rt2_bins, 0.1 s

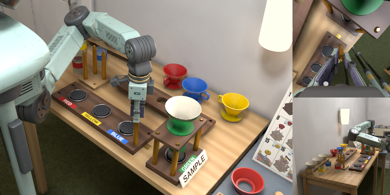R 469 -229 157, 0 -1 -100, -81 -59 1, 16. Base. Camera -180 -765 906, 62 48 -62, 65 -76 6

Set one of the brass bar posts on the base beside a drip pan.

0 128 128 128 128 128 90 238 128 128 128
